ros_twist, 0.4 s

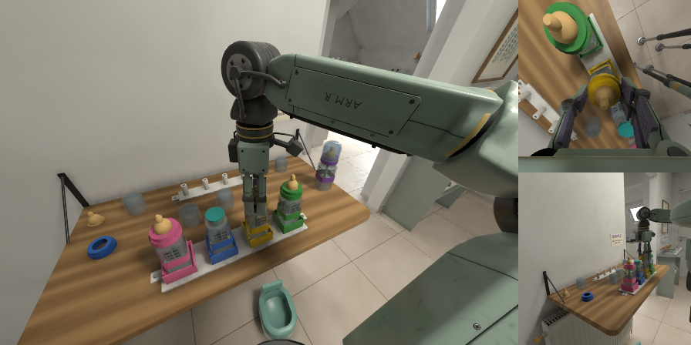R 512 115 140, 0 -1 -100, -97 -23 0, 53. Base. Camera 240 26 407, 79 24 -57, 29 -96 0

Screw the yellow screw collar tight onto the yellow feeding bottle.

twist: {linear: {x: -0.001, y: 0.000, z: 0.000}, angular: {x: 0.00, y: 0.01, z: -0.01}}
gripper: {position: 0.066}
cmd_vel: {linear: {x: 0.000, y: 0.000}, angular: {z: 0.000}}
